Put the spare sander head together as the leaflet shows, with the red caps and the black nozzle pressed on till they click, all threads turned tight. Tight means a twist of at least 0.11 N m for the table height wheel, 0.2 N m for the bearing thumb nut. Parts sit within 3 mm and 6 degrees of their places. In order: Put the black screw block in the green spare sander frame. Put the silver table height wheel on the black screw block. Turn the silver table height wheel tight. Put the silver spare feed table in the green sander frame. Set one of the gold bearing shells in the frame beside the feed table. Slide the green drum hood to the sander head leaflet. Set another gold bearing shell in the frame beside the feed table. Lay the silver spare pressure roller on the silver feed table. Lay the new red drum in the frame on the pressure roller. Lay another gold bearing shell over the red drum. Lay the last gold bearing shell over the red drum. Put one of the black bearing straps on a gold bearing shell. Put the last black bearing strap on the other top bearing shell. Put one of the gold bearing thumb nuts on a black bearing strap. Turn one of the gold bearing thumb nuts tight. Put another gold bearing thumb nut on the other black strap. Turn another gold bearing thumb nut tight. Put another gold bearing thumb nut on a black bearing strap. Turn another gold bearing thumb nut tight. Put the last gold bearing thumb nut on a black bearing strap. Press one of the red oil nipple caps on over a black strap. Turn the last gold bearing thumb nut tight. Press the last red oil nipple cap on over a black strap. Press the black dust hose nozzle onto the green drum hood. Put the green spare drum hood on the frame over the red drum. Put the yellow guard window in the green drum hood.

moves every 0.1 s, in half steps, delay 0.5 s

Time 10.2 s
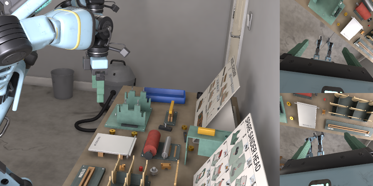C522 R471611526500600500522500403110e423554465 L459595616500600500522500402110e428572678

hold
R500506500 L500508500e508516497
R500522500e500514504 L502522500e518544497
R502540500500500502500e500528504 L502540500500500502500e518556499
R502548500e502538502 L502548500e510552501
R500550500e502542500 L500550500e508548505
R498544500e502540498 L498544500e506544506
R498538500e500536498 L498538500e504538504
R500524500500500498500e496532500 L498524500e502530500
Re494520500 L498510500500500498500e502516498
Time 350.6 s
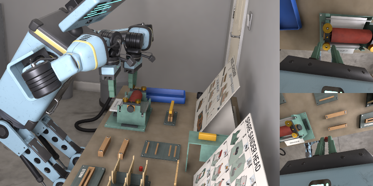C522 R480635579507600499482501402012e428599523 L498654655500600500497500400032e510608730

L500500500500384500500
L500500500500384500500
L500500500500382500500e494478502
L500500500500382500500
L500500500500382500500
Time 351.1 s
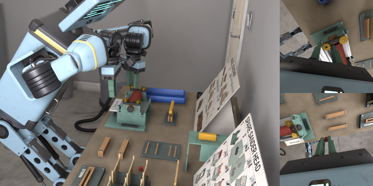C522 R480635579507600499482501402012e428600523 L498654655500600500583500444032e509602730

L500500500500382500500e492474501
L500500500500382500500
L500500500500382500500e490472499
L500500500500382500500
L500498500500384500500
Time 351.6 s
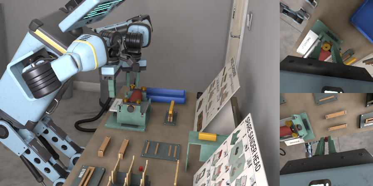C522 R480635579507600499482501402012e428600523 L498654655500600500581500558032e507596730

L500500500500382500500e486466495
L500500500500382500500
L500500500500382502500
L500500500500390502485
L500500500500432500500
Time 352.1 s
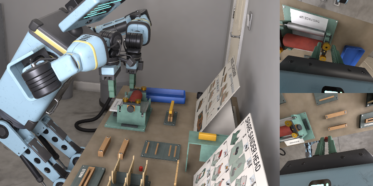C522 R480635579507600499482501402012e428600523 L498654655500600500495500600032e504589730

L500500500500476500500
hold
L500500500500508500500
L500500500500550500492
L500500500500594500500e510520503
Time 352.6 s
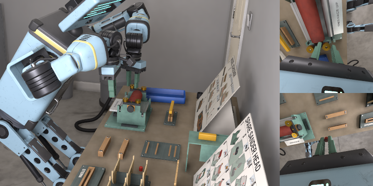C522 R480635579507600499482501402012e428599523 L498654655500600500410500544023e501582729

L500500500500614500500
L500500500500620500500
L500500500500620500500
L500500500500618500500e510526503
L500500500500618500500
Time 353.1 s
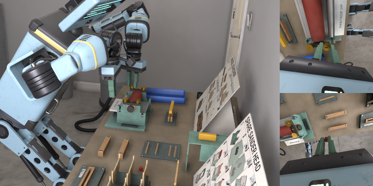C522 R480635579507600499482501402012e428599523 L498654655499600500423500564022e502584729

L500500500498618500500
L500500500498618500500
L500500500500620500500e506518500
L500500500500620500500
L500500500498618500500
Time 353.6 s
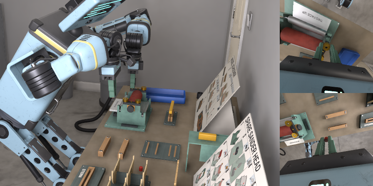C522 R480635579507600499482501402012e428600523 L498654655500600500523500597022e506592730

L500500500498618500500
L500500500500620500500e506522498
L500500500500618500500
L500500500500618500500
L500500500500618500500e504518498
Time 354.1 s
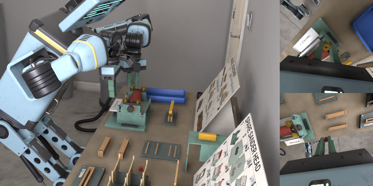C522 R480635579507600499482501402012e428600523 L498654655500600500598500522022e508599730

L500500500500620500500
L498500500500620500500
L498500500500618500500e504516498
L498500500500618500500
L498500500500620500500
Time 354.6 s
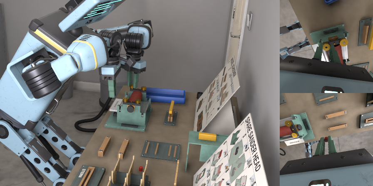C522 R480635579507600499482501402012e428600523 L498654655500600500553500415022e509605730

L498500500500620502500e502512496
L498500500500618502500
L498500500498618500500
L500500500498610500500
L500500500500570500500
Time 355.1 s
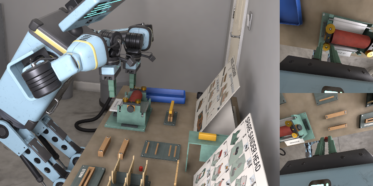C522 R480635579507600499482501402012e428599523 L498654655500600500457500410022e510610729

hold
L500500500500504500500
hold
hold
L500500500500500500515
